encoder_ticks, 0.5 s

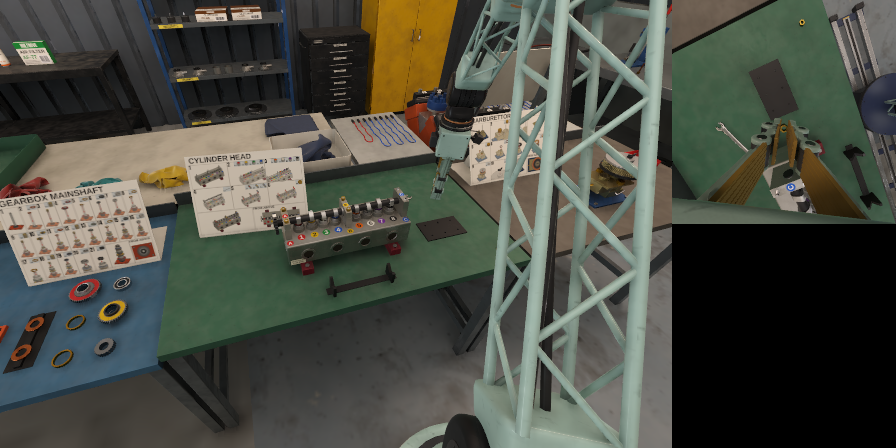R joints 27 42 97 0 40 -86, 757 -372 1002, 1 -1 -100, -86 52 -1, 12. Torso joints 186. Base. Head -16 43. Camera 60 187 1621, 70 -20 -68, -27 -96 0
2356,2528,3148,2044,2508,1072,12,186,0,0,2048,1866,2539

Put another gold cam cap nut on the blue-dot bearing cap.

2298,2484,3190,2048,2518,615,0,186,0,0,2048,1866,2539
